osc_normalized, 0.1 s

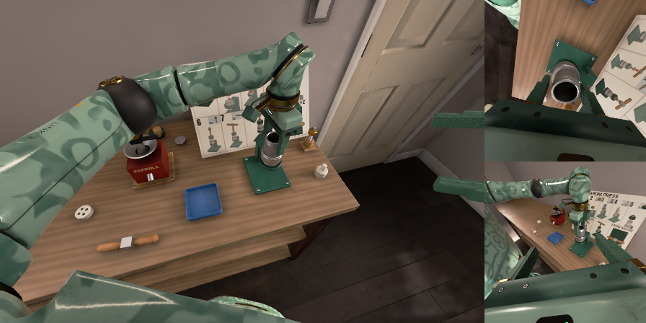R 363 -222 1183, 27 90 -34, 96 -26 9, 110. L 505 2 1008, 1 0 -100, 82 57 0, 57. Base. Camera 136 14 1381, 61 12 -78, 19 -98 0

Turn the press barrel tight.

[0.000, 0.000, 0.000, 0.000, 0.000, 0.000, -1.00, -0.003, -0.002, -0.003, 0.000, 0.000, 0.000, 0.41, 0.000, 0.000, 0.000]
